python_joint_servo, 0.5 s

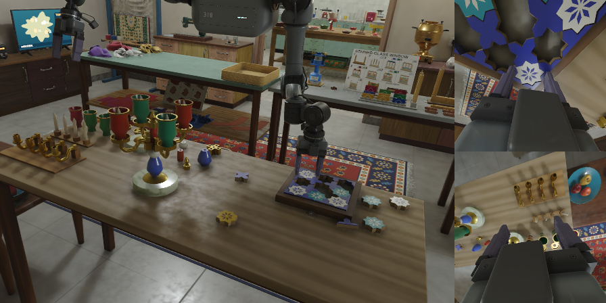R joints 109 92 -102 121 -82 -7 130, 405 -473 357, 31 -3 -95, -19 -98 -3, 94. L joints -16 1 13 108 60 -95 -56, 280 394 43, 0 0 -100, 27 -96 0, 62. Torso joints 514. Base. Camera 1406 461 605, -86 -28 -42, -33 94 6
right.servo_j([1.900, 1.599, -1.773, 2.118, -1.427, -0.126, 2.275])
right.gripper.move(0.094)
left.servo_j([-0.272, 0.023, 0.220, 1.877, 1.050, -1.662, -0.984])
left.gripper.move(0.062)
torso.move(0.514)
base.move(0.000, 0.000, 0.000)

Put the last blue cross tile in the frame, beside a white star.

left.servo_j([-0.272, 0.157, -0.101, 1.928, 1.055, -1.705, -0.682])
left.gripper.move(0.055)
